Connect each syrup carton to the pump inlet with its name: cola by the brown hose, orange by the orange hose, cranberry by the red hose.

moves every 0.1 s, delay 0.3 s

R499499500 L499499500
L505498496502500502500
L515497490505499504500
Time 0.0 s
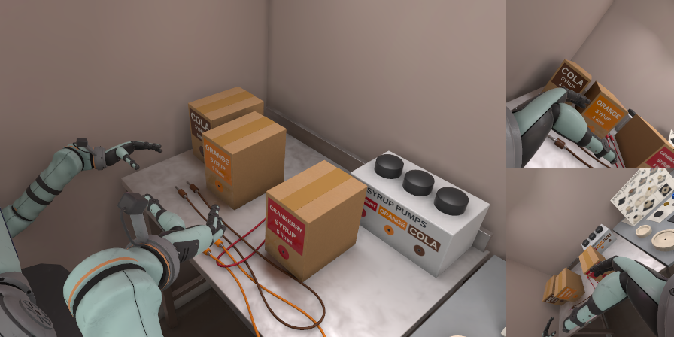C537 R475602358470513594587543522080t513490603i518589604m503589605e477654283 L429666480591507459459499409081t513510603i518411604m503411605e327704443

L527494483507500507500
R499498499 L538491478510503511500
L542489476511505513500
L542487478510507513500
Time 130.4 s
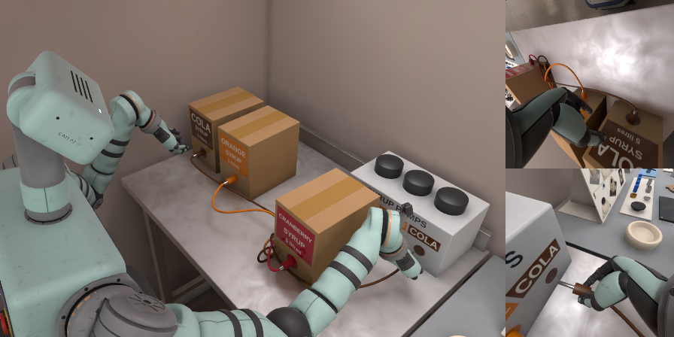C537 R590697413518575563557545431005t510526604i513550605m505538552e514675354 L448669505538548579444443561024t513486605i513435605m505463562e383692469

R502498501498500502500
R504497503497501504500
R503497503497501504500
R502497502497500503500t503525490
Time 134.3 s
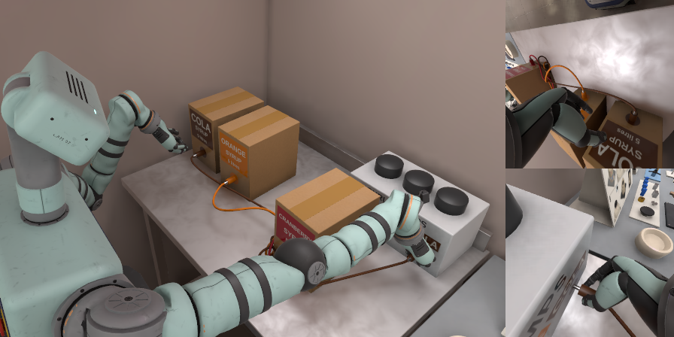C537 R599697420513580559553544428004t503527603i513550605m505538552e521645368 L447669505538548579444444561024t513486605i513435605m505463562e384692469

R502503504510506488500
R504502506507504492500
R506501507503501497500
R508501508
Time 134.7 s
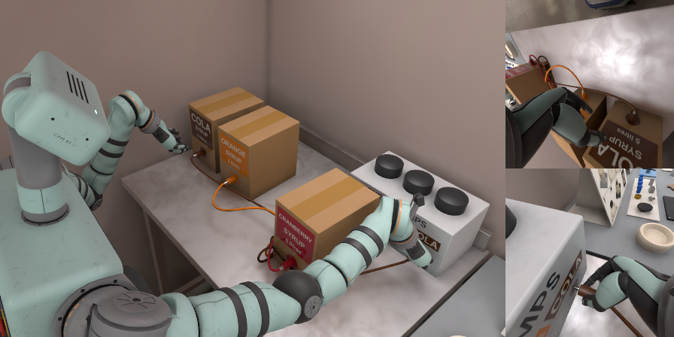C537 R599697420525573564553544428004t503527603i513550605m505538552e519662361 L447669505538548579444443561024t513486605i513435605m505463562e384692469

R508501508
R507501508
R506500507
hold
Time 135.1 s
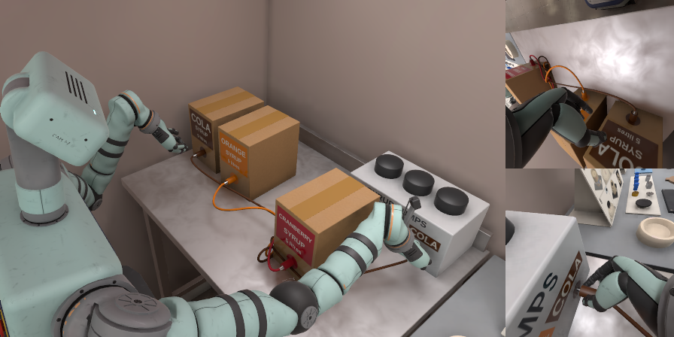C537 R600697421532568566553545428004t502527603i513549605m505538552e518663361 L447669504538548579444443561024t513486605i513435605m505463562e384692469

hold
R503498504
R499498501
R496498499
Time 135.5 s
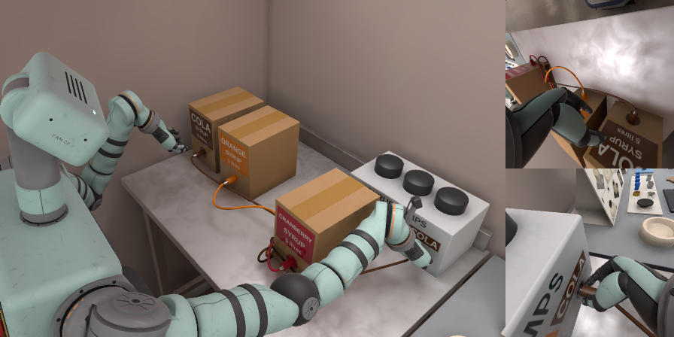C537 R601697422532568566553545428003t503527603i513548605m505538552e519661362 L447669504538548579444443561024t513486605i513435605m505463562e384692469

R494498496e500510491
R493497496t512534483e500508492
R493497495
hold
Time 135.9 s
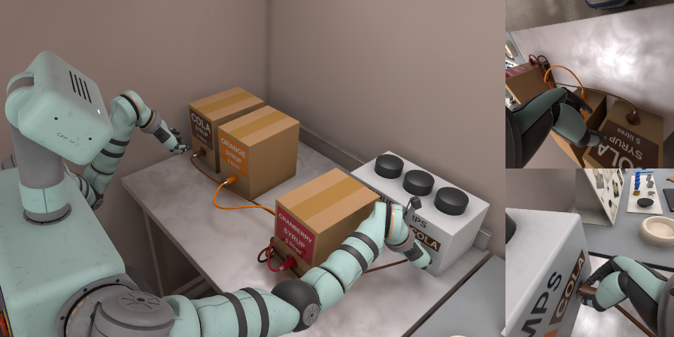C537 R601698422532568566553545428003t504527603i514548605m505538552e518664361 L448669505537548579444443561024t513486605i513435605m505463562e384692469

hold
Rt507534482
hold
Rt505529486i505472484
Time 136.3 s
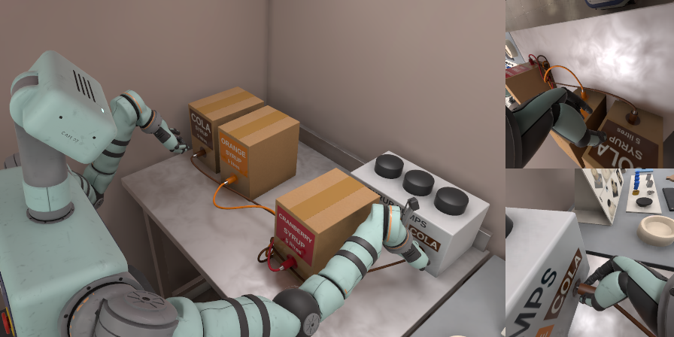C537 R600698421532567567554545429003t508527604i514549605m505538552e518667358 L448669505537548579444443561024t513486605i513435605m505463562e383691469

Rt502513496i502487495
Rt501499500i500501500
Rt501499500
Rt500498500i499501500
Rt500498500i500501500
